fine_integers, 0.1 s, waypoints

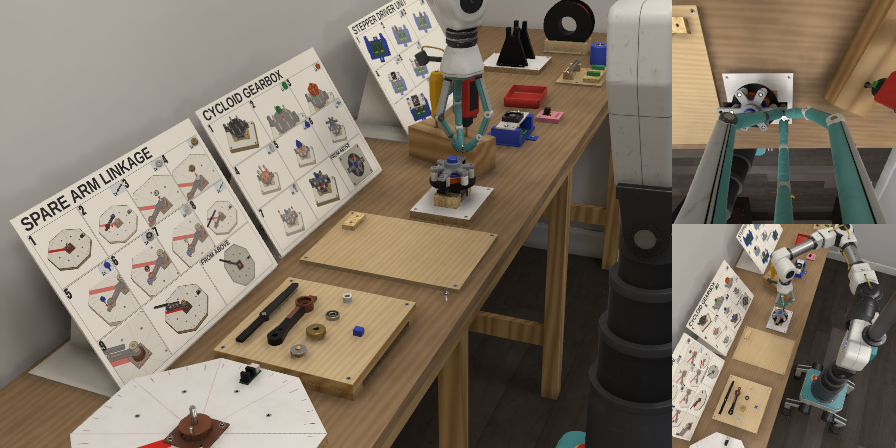R 414 -242 100, 0 0 -100, -47 -88 0, 5, tips 0 -8 199, 7 4 200, -9 5 200. Camera -207 1316 770, 46 -77 -44, -87 -48 -6
41424,-24228,9972,30441,-7678,14,523,0,-847,19923,721,424,19983,-915,455,19953

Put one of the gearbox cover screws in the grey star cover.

41423,-24167,9751,30412,-7803,40,0,0,-453,19797,127,83,19754,-341,146,19726
